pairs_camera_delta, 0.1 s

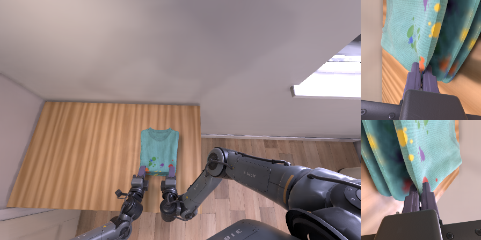R -42 260 848, 2 -53 85, 2 -85 -53, 8. L -194 256 848, 2 -53 85, -2 85 53, 7. Base. Camera 956, 0 -36 -93

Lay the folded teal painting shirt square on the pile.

R: position x=-1 y=+6 z=-1 rotation rx=+1.5 ry=+0.0 rz=+0.0 grip=-3 | L: position x=+0 y=+6 z=+0 rotation rx=+1.5 ry=+0.0 rz=+0.0 grip=-2 | base forward=+0 left=+0 turn_left=+0.0
